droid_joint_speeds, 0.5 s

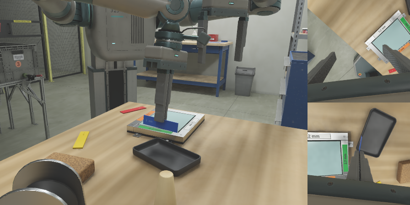R joints 100 22 -107 90 -88 82 -143, 664 -117 75, 8 -14 -99, 50 -85 16, 1. L joints 96 30 -81 101 -82 101 -107, 591 120 201, 0 0 -100, 0 -100 0, 128. Torso joints 681. Camera 1187 -394 287, -86 42 -28, 44 90 1

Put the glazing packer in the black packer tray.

[-0.09, -0.32, -0.20, -0.52, -0.20, 0.14, 0.17, 1.00, 0.00, 0.00, 0.00, 0.00, 0.00, 0.00, 0.00, 0.00, 0.000]
